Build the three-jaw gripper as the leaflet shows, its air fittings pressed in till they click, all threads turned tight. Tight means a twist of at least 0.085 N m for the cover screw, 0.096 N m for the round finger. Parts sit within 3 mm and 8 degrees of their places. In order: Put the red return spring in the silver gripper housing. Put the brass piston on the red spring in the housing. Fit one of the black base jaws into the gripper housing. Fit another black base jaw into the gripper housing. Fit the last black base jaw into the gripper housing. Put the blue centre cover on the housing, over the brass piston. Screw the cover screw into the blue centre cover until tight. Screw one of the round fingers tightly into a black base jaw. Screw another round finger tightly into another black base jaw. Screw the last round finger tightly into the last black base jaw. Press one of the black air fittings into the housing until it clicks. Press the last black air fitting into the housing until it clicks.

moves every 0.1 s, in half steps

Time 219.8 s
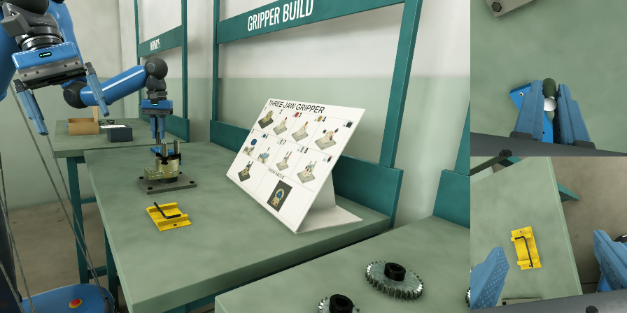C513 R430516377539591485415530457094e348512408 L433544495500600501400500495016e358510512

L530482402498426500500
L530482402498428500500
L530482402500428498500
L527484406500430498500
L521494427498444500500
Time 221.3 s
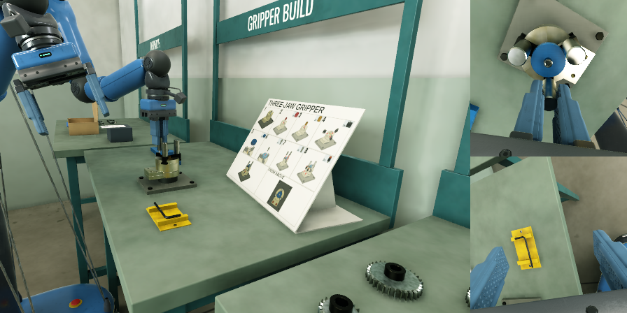C513 R430516376539591485415530457094e348512408 L443543465500600500434500425016e373503499

L500508500
L500508500
hold
L500500500
hold
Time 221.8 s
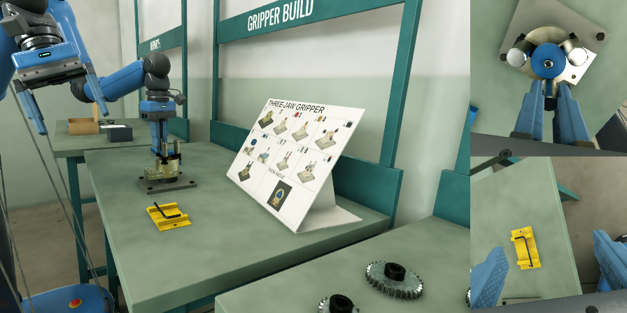C513 R430516377539591485415530457094e348512408 L443543465500600500433500425016e373504499

hold
hold
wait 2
L500500500500544500500
L500502500500590500500
L500502500500606500500
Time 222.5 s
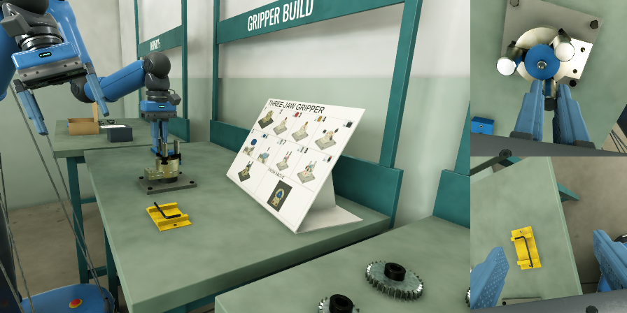C513 R430516377539591485415530457094e348512408 L443543465500600500413500451016e373504499

L500502500500608500500
L500502500500608500500
L500502500500608500500
L500502500500608500500
L500502500500608500500
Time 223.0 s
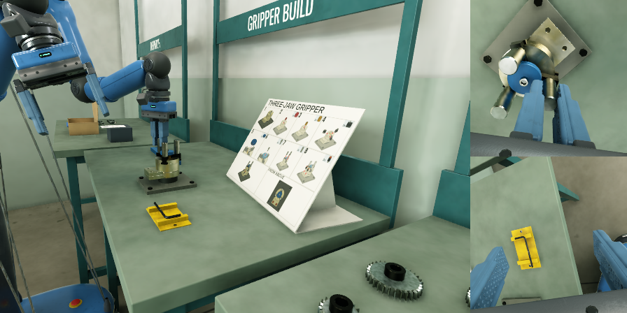C513 R430516377539591485415530457094e348512408 L443543465500600500413500549016e373504499

L500502500500606500500
L500502500500606500500
L500502500502608500500
L498502500502608500500
L498502500500608500500
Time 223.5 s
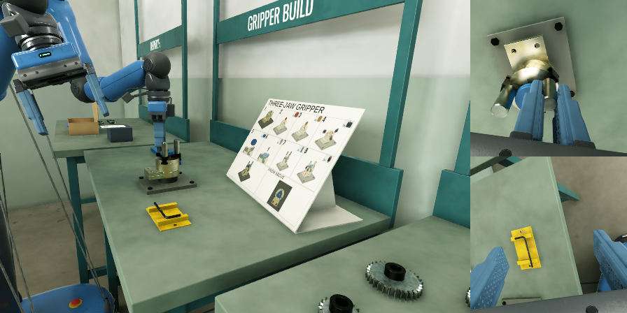C513 R430516376539591485415530457094e348512408 L443543464501600500497500600016e373503499

L498502500500608500500
L498502500500608500500
L498502500502608500500
L498502500502608500500
L498502500502608502500
